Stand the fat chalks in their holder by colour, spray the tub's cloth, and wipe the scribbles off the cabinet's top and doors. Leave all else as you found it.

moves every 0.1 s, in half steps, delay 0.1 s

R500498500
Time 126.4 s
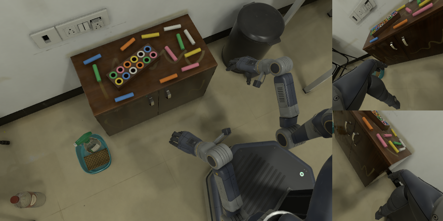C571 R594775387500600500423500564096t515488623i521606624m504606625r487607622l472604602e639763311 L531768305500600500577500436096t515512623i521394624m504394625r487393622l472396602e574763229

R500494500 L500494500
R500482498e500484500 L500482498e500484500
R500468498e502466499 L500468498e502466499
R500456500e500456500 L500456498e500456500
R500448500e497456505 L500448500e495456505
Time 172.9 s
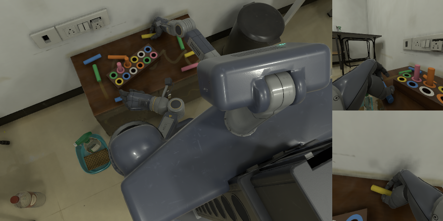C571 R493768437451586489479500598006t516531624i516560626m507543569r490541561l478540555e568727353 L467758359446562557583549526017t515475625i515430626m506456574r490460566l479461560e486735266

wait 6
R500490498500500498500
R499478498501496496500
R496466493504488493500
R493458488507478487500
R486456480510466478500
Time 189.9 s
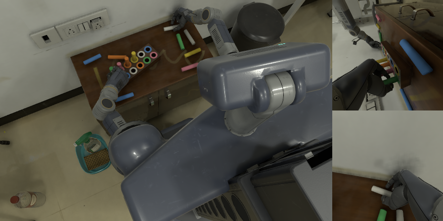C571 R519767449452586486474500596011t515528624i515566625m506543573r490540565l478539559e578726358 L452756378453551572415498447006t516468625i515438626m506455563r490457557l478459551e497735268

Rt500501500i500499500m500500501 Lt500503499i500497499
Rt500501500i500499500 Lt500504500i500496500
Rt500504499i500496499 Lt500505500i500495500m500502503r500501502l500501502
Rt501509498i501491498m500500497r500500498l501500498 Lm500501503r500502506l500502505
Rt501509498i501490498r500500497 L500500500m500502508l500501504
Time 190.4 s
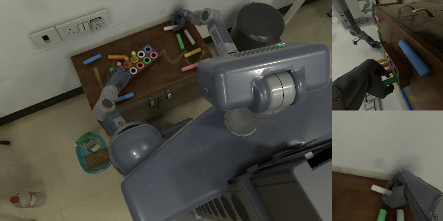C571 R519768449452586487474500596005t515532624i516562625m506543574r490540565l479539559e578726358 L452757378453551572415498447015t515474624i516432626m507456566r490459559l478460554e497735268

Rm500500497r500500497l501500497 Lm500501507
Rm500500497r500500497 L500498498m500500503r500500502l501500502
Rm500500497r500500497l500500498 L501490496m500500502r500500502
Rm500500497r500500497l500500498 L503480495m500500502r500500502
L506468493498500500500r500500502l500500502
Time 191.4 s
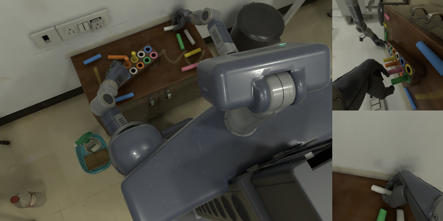C571 R519768449452586487474500596005t515532624i515561626m507544565r490541558l478541552e578726358 L453744379455561565419504441016t515474624i516431626m507457574r490459566l478461559e490736273

R499490498500498498500m500501499r499501499l500501499 L496470540475472451500
R497480495503496497500 L494480542474470448500
R492468492504488493500 L493490544472470448500
R485464486505478487500 L493498544474470448500
R477462478511466480500 L493506544474470448500i499499500
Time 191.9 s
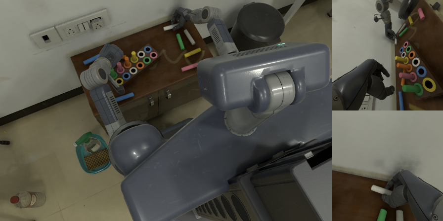C571 R517762448458590485465499594005t515532624i515560626m507545564r490542557l478542551e577725359 L452740390481592534447519417016t515475624i516431626m507457574r490459566l478461559e471733291

R470466470514456475500 L492514541474470448500
R465468465517450471500 L492522541474470448500
R464472460522446470500 L492530541474470448500
R463474460526446471500 L492540541474470448500
R464476460529446474500 L490550539475470451500
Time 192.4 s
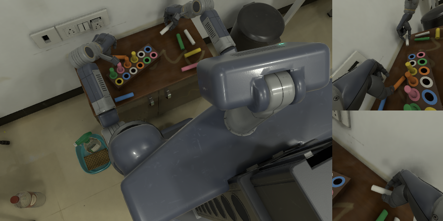C571 R510756439487599489430499571005t515532624i515560626m507545564r490542557l478542551e576722364 L452746400518598511478515404017t515475624i515430626m507456574r490459566l478461559e463725305

R465478458530444479500 L491554535478474457500
R465480456531444483500 L493554527482480465500
R468482455534446486500 L496546517487486476500
R470482455536446488500e513508491 L498534510493490486500
R471484458537446493500 L499516504
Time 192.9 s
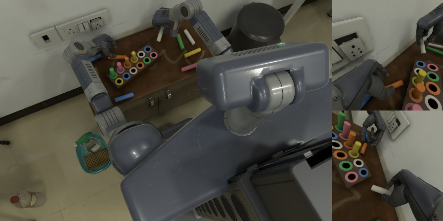C571 R501750429504598519403499526005t515532624i515560626m507545564r490542557l478542551e576723362 L451760407549587500500501400017t515475624i515430626m507456574r490459566l478461559e460720314

R471486458536446497500 L500504502500498500500
R472488456537446501500
R475488459538446505500
R477490459537446509500
R475492459534444513500
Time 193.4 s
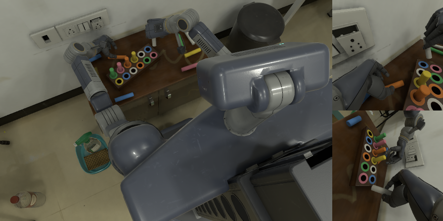C571 R493746419486585550403499475005t515532624i515560626m507545564r490542557l478542551e581728356 L451761408550586501501500400017t515475624i515430626m507456574r490459566l478461559e460719314

R475494461533444516500 L500498498
R476496463534446519500
R480500466530448522500
R481502470525450523500
R483506475522460520500
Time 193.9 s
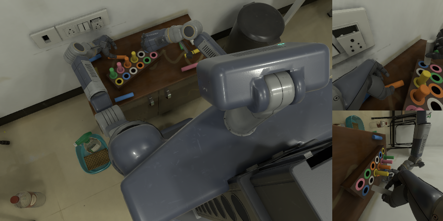C571 R484745408442560554431498428005t515532624i515560626m507545564r490542557l478542551e584730351 L451761408550587501501500400017t515475624i515430626m507456574r490459566l478461559e460720314

R488512483515470514500
R492514490508482508500
R497512495505492503500
hold
R500500498
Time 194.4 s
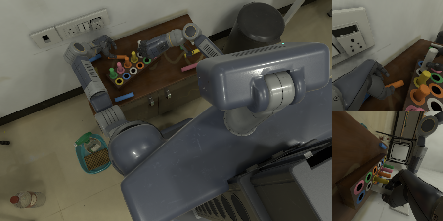C571 R482748405430551549443500418005t515532624i515560626m507545564r490542557l478542551e584730350 L451761408550587501501500400017t515475624i515430626m507456574r490459566l478461559e460720314

hold
hold
R500502498
R500506498
R500510498
R500510500
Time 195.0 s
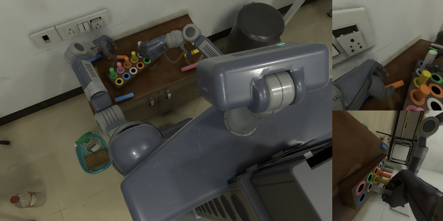C571 R482749405430551549443500418005t515532624i515560626m507545564r490542557l478542551e584730350 L451761408550587501501500400017t515475624i515430626m507456574r490459566l478461559e460720314

R500510500
R500510498
R500510498
hold
hold
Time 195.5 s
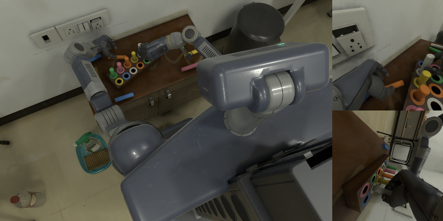C571 R482752405430551549443500418005t515532624i515560626m507545564r490542557l478542551e584730349 L451761408550587501501500400017t515475624i515430626m507456574r490459566l478461559e460720314

Rt500508497r500501500
hold
R502500499
R502506499 L501490496
R500512500 L503482495
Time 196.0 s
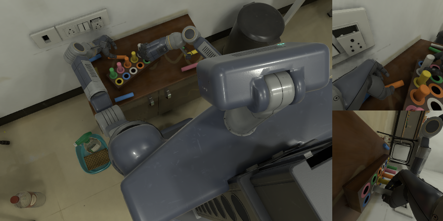C571 R482752405430551549443500418005t515532624i515561626m507545564r490543557l478542551e584731349 L451761408550587501501500400017t515475624i515430626m507456574r490459566l478461559e460720313

R500514500 L505472487
R500512500t500506499i501494498 L507468479e496508483
R500510498t500502499i500498499 L507476479
R500508498t500499500i500501500 L503490486
Rt500498500i500502500 L498510500498502500500
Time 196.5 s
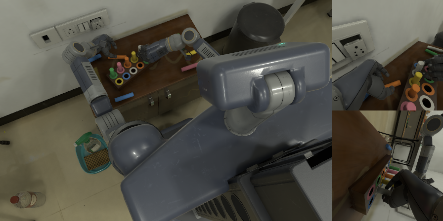C571 R482756405430551549443500418006t514531624i515561625m507545564r490543557l478542551e584731349 L452754404550587501502500400017t515475624i515430626m507456574r490459566l478461559e460722310

R500502500t500497500i499503500 L492524508
Rt500496500i499504500 L493528513
Rt501496500i500506500m500498503r500498503l500500502 L495524511
R503490497i500504500m500498504r500497504l501498505 L497512505
R505480495m500498505r500499507l500499503 L498504500
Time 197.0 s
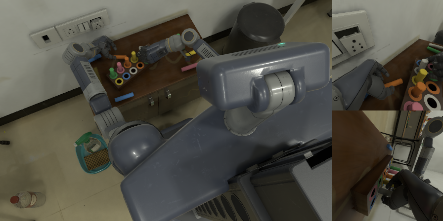C571 R482756405430551549443500418014t515526624i515567626m507543566r490541558l478542553e584731349 L451761406550586500500499400017t515475624i515430626m507456574r490459566l478461559e459720313

R508470494m499500506r500500505l501498505
R509462490497504497500m500500503
R504464483494514492500m500500502r500500502
R498472475488522489500m500500502r500500502l500500502
R490486467482534483500
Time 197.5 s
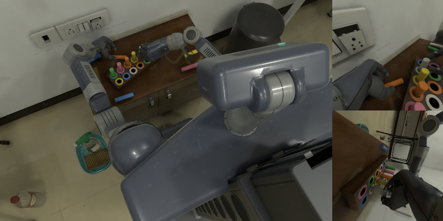C571 R483748402435556552437500422015t515526624i515569626m507542571r490540565l479539558e585732346 L450761406550587500501500400017t515475624i515430626m507456574r490459566l478461559e459720312

R482496463475544477500
R479500460470552478500m500501501
R479502460468556480500t500499501m500501501
R479504460465556483500m500501501
R481506462462556487500t500499500i500501500
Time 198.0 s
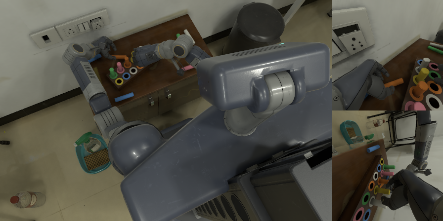C571 R480749392473579555410499457016t515525625i515569626m506543573r490541566l478539560e579732345 L450761406550587500501500400017t515475624i515430626m507456574r490459566l478461559e459720312

R480508464461556490500
R482508465460554494500
R482508463461554499500
R484506465460556503500
R484508465461556507500
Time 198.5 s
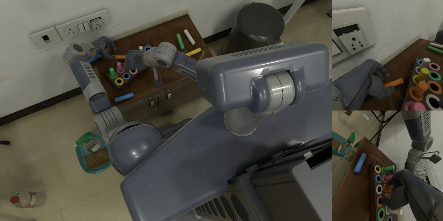C571 R475752381500596528400498507017t515524624i515570626m506543574r490541566l478539560e570730347 L450761406550587500501500400017t515475624i515430626m507456574r490459566l478461559e459720312

R486508466462554511500
R488510464462554513500
R488510464463554518500
R489510462468554523500
R491510463469554525500
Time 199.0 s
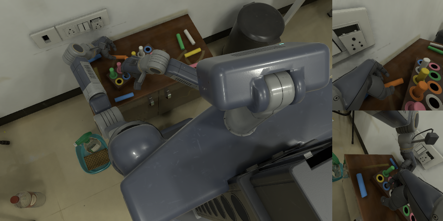C571 R471755371494600493417498556017t515524624i515570626m506543574r490541566l478539560e568732341 L450761406550587500501500400017t515475624i515430626m507456574r490459566l478461559e459720312

R493512463471554526500
R491512461474554529500
R493514463481548528500
R493518469486540525500
R495516478489528518500
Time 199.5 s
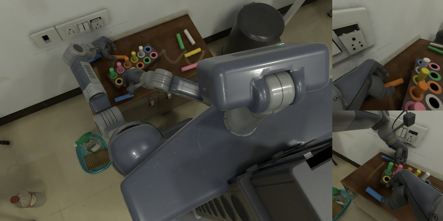C571 R468758360463591481453499588017t515524624i515570626m506543574r490541566l478539560e575735331 L450761406550587500501500400017t515475624i515430626m507456574r490459566l478461559e459720312

R498514485493518513500
R499508494
hold
hold
R502500499
hold
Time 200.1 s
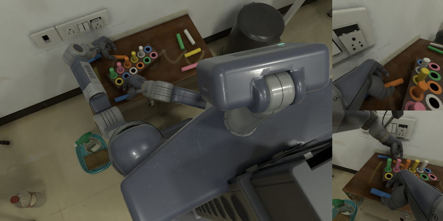C571 R467761358454587482463499593017t515524624i515570626m506543574r490541566l478539560e576735329 L450761406550587500501500400017t515475624i515430626m507456574r490459566l478461559e459720312

L502498500
hold
L502496500
hold
L502498500
hold
R500502500 L502494499
R500510502498502500500 L503486497
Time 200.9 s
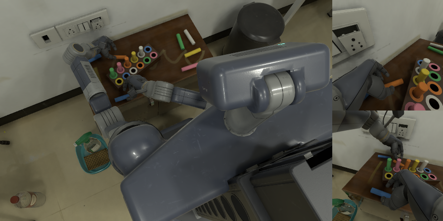C571 R467761358454587482463499593017t515524624i515570626m506543574r490541566l478539560e577735329 L451761407550587500501500400017t515475624i515430626m507456574r490459566l478461559e459720313

R500520502t500501500i500498500 L504478491
R500526502 L506470483
R500526500500500502500t500502500i500497500 L509470482
R500518500i500499500 L507482489
R502512500t500507500i500494500 L502500499
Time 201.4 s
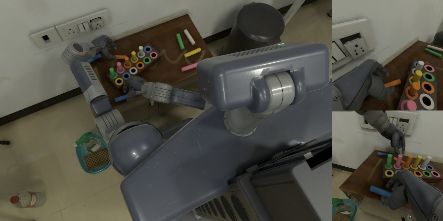C571 R466767358453586481463500593014t515526624i515567626m506543574r490541566l478539560e577735328 L452754404550587500501500400017t515475624i515430626m507456574r490459566l478461559e460722310

Rt500510500i500494500 L496520509502502499500
Rt500504500i500494500 L494528515
Rt500504500i501494500 L495528513500500500500
Rt500503499i501494498r500500499 L496518509
Rt500508498i501491497m500500497r500500497l501500497
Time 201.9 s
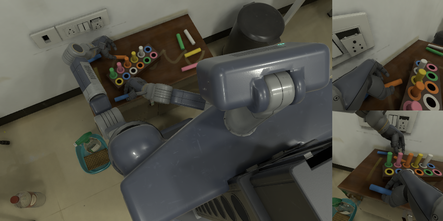C571 R466768358453586482464500593006t515532625i516562626m506543574r490541566l478539560e577735328 L451760406551586500500500400017t515475624i515430626m507456574r490459566l478461559e459720313

Rt501509497 L500500500
Rt501510497i501492498m500500497r500500497
Rm500500497r500500497l501500497
Rt501509498m500500497
Ri501491497m500500497r500500497l500500498
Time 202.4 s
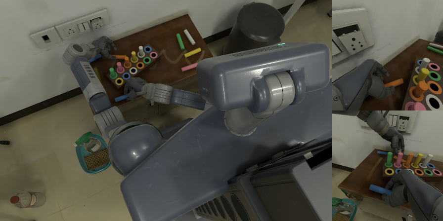C571 R466768358453586481464500593004t515533624i515561626m507544569r490540562l479539555e577735328 L450761406550586500500500400017t515475624i515430626m507456574r490459566l478461559e459720313

Rm500500497r500501497l500500498
R500494500
R500486500500498498500m500500497r500501498l500501498
R503474503503492495500
R509462506507484489500
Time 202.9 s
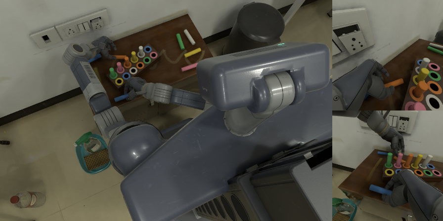C571 R466766358455587481462500593005t515532625i515561626m507544565r490541558l479540552e577735329 L450761406550586500500500400017t515475624i515430626m507456574r490459566l478461559e459720313

R514454512510472484500m500501499r500501499l500501499
R518452519516460477500
R522456526521452472500
R521460530526446469500
R521464532530444470500e478486548
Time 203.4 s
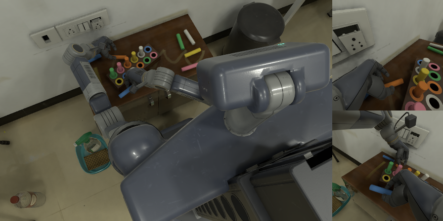C571 R472755364479596484434498575005t515532625i515561626m507545564r490542557l478541551e571733336 L450761406550586500500500400017t515475624i515430626m507456574r490459566l478461559e459720313

R523466532533444475500
R524470535534444478500
R522474536537442482500
R521476538538442487500
R523480541539444491500
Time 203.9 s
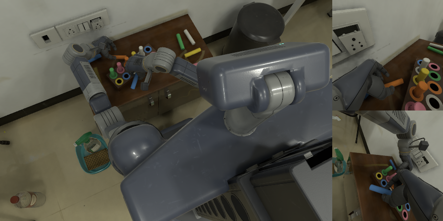C571 R478747374502599512405498530005t515532625i515561626m507545564r490542557l478541551e570731345 L450761406550586500500500400017t515475624i515430626m507456574r490459566l478461559e459720313

R524482543540444496500
R524486545541444500500
R523488549542444504500
R524492551541444508500
R524494553540444512500
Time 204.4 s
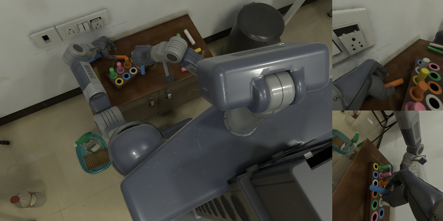C571 R484743388487588547403498477005t515532625i515561626m507545564r490542557l478541551e578732344 L450761406550586500500500400017t515475624i515430626m507456574r490459566l478461559e459720313

R525498558539442516500
R522502561536442519500
R521506565534446523500
R518508562529450524500
R514514553521458522500
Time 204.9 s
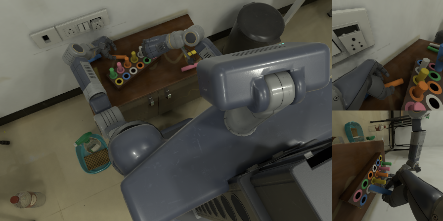C571 R488742405446564555427498431005t515532625i515561626m507545564r490542557l478541551e584731347 L450761406550586500500500400017t515475624i515430626m507456574r490459566l478461559e459720313

R509516539517470516500
R503516521510484509500
R502512507505492503500
hold
R500500500
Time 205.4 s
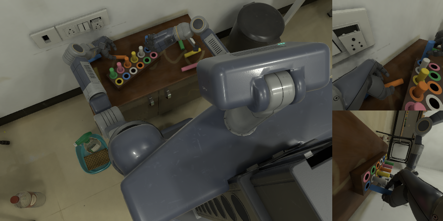C571 R489746412430552549443499418005t515532625i515561626m507545564r490542557l478541551e584729351 L450761406550586500500500400017t515475624i515430626m507456574r490459566l478461559e459720312

hold
hold
R500500498t502509497i501492498
R500504498
R499508498
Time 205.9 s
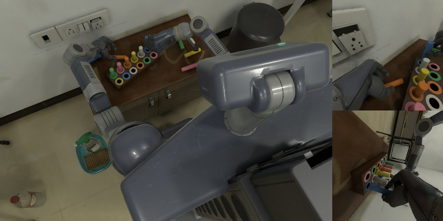C571 R489747412430552549442500418005t516533624i515561626m507545564r490542557l478541551e584729351 L450761406550586500500500400017t515475624i515430626m507456574r490459566l478461559e459720312

R499508498
R500508498
R500510498
R500510498
R500508498
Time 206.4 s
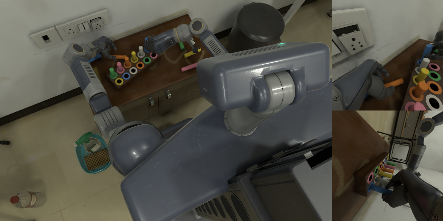C571 R489750412430552549442500418005t516533624i515561626m507545564r490542557l478541551e584730351 L450761406550586500500500400017t515475624i515430626m507456574r490459566l478461559e459720313

R500504498
R500502500
hold
hold
hold
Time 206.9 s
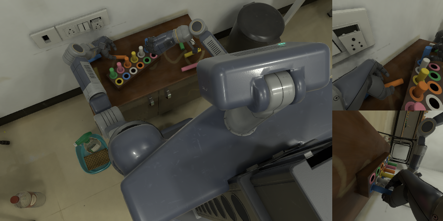C571 R489751412430552549442499418005t516533624i515561626m507545564r490542557l478541551e584730351 L450761406550586500500500400017t515475624i515430626m507456574r490459566l478461559e459720313

R502504499 L500508498
R502510499 L500516498i500502500
R500514498 L502524499t500499500i500501500
R500514498t500506498i501493498 L502528500t500501500i500502500
R500510500t500502499i500498499 L500524500t500496500i501506499m500500499r500500499l501500500
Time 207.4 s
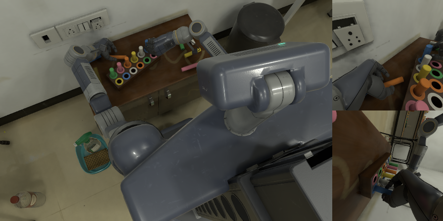C571 R489754412430552549442499418005t516533624i515561626m507545564r490542557l478541551e584730350 L451767406551586500500500400016t515475624i515432626m507456574r490459566l478461559e460720313

R500506500t500499500i500501500 L500514498t500497500i500504500m499500500r500501500
R500504500t500498500i500502500 L500506498t500489500i500505500
Rt500497500i499503500 Li500504500
Rt500496500i499504500 Lt500496500i501506500
Rt500495500i500506500m500501503r500498503l500499501 Lt500500499i500503499
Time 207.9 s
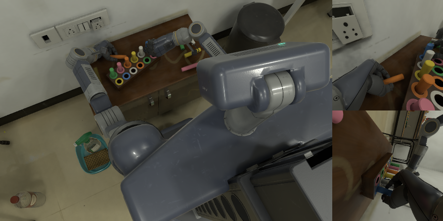C571 R489755412430552549442499418011t516529624i515565626m507545564r490542557l478541551e584730350 L450768406550586500500500400005t515467625i516437626m506457574r490460566l479461559e460720313

Ri500504499m500499507r500498506l501498505 Lt500496498i501507497m500500498r500499498l500500499
Rm500499504l500500504 Lt501492497i501508497m501500497r500500497l500500497
Rm499500502r500499503l500499503 Li501506498r500500497
R502498499i500499500m499499504r500500502l500500502 Lm500500497r500500497l501500497
R505490497r500500502 Lm500500497r500500497
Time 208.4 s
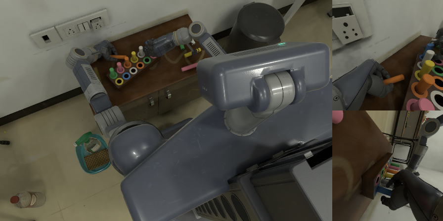C571 R489754412430552549442499418015t515526624i515569625m506543571r490540564l478539557e584730350 L450768406550586500500500400005t515467624i516439625m506456570r490460562l479461556e460720313

R507480496r500500502l501500502 Lm500500497r500500497l501499498
R510470494498504500500m500500502r500500502 Lm500500497r500500497l500499498
R512464493497512497500m500501502l500500502
R516468496493524494500 Li501507498m500500497r500499498l500499498
R518474500488536489500l500500501
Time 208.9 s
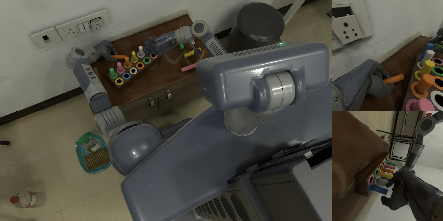C571 R492748411436555554435499424015t515526624i515569625m506543574r490540566l478539559e585731346 L451768406550586500500500400005t515467624i516439625m507456567r490460559l479459553e460720313

R521482505483548485500 Lm500500497
R523490508479558485500 Lm500499498r500499499
R520494509476564488500 L500488498500500502500
R522496512476564490500 L503476497
R523496514475564492500 L508460494502500507500r499499499
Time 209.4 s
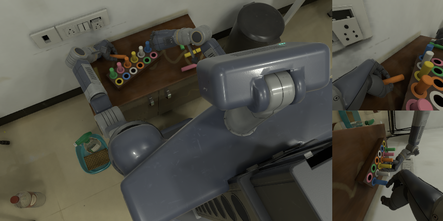C571 R500746415481574564404498473015t515526624i515568625m506544574r490540566l479539559e584733340 L451765406549587500500500400005t515467624i516439625m507455564r490459557l479459552e460720312

R523498516472566495500t500499500i500501500 L515444487503502513500
R525500516471566499500 L523426481503504521500
R527502517473564502500 L531416475503506528500
R527502517474564504500 L538412470506506534500
R526502519473566508500 L545412468508508541500
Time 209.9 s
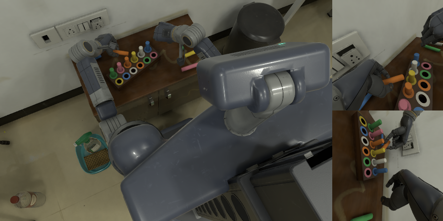C571 R508747419514589543406498534017t515525624i515569625m506544574r490540566l479539559e579732343 L458744400525597503496504400005t515467624i516439625m507455564r490458557l479459552e464725306

R526502519474566512500 L549416467508510549500
R529504517476564515500 L553424468509510556500
R531504518479564518500 L555440470510512558500
R531504518481564520500 L554456474510512560500
R531506518484564523500 L553476478509512562500
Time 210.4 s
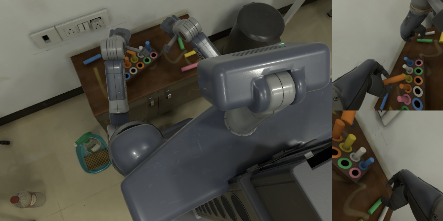C571 R516748423517597516438498578017t515525624i515569625m506544574r490540566l479539559e575731347 L469729393478597511484508402005t515467624i516439625m507455564r490458557l479459552e469728302

R533506516486564523500 L549494483509512562500
R534508514490564524500 L544516488510512560500
R534508514493564527500 L539536493510510560500
R532510514495564528500 L535554498511510556500
R532510512500564527500 L531566501510510550500
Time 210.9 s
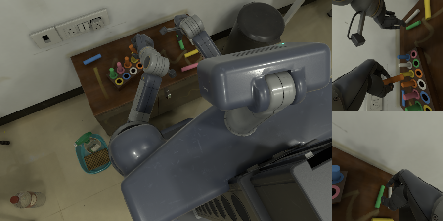C571 R524751427496600502494498600017t515525624i515569625m506544574r490540566l479539559e574731345 L479734391432570524470503405005t515467624i516439625m507455564r490458557l479459552e476733292

R534510511503564528500 L520566503507508539500
R534510511506564526500 L514558503505506528500
R533512510508564525500 L508542502504502516500
R531514510512564526500 L504526501502500507500
R531514510517564525500 L498510500
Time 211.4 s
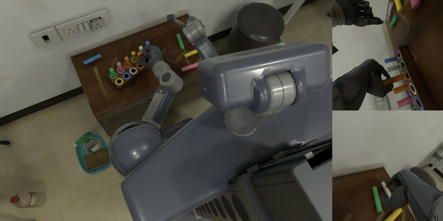C571 R533755431475595519557498582017t515525624i515569625m506544574r490540566l479539559e575733339 L482748392419551529466500406005t515467624i516439625m507455564r490458557l479459552e480735285

R529516507518564521500
R525518506517556516500
R521520505515548514500
R516520504512534511500e501500504
R510516502507522506500
